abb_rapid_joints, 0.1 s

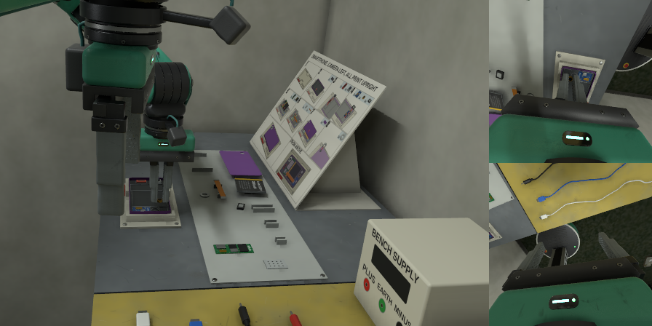R joints 54 56 -64 128 -108 98 -114, 436 -245 262, 0 0 -100, 0 -100 0, 110. L joints 42 43 -78 107 50 -80 -18, 451 188 46, 0 0 -100, -99 -13 0, 9. Torso joints 802. Base. Camera 496 -703 451, 11 93 -35, 99 -8 10
T_ROB_R: MoveAbsJ [54.2,56.4,-63.9,128.2,-107.9,97.8,-113.9], vmax, fine, tool0;
T_ROB_R: g_MoveTo 110.0;
T_ROB_L: MoveAbsJ [41.7,42.9,-77.8,107.4,50.2,-79.8,-18.3], vmax, fine, tool0;
T_ROB_L: g_MoveTo 9.2;
Set_torso [801.8];
Set_base [0.0,0.0,0.0];

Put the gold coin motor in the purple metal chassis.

T_ROB_L: MoveAbsJ [40.9,42.9,-78.1,107.7,49.5,-79.5,-17.8], vmax, fine, tool0;
T_ROB_L: g_MoveTo 8.6;
